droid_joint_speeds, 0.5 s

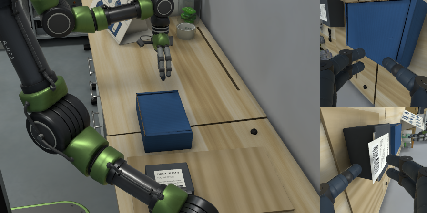R joints 41 15 64 21 -95 -129, 439 -350 94, 6 91 -40, 3 40 92, 37, tips 0 -27 146, 12 27 147, -12 27 146. L joints 7 11 87 6 -98 -99, 523 165 146, -4 -72 -70, 3 70 -72, 26, tips 0 22 145, 12 -21 147, -12 -21 147. Torso joints 716. Base. Camera 224 -1031 922, 19 78 -60, 98 -21 3

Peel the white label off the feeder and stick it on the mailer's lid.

[-0.03, -0.03, 0.03, 0.01, 0.01, 0.03, 0.86, 0.000, 0.019, 0.000, 0.000, -0.015, 0.000, 0.000, -0.015, 0.000, 0.00, 0.00, 0.00, 0.00, 0.00, 0.00, 0.79, 0.000, 0.000, 0.000, 0.000, 0.000, 0.000, 0.000, 0.000, 0.000, 0.000, 0.000, 0.000, 0.000]
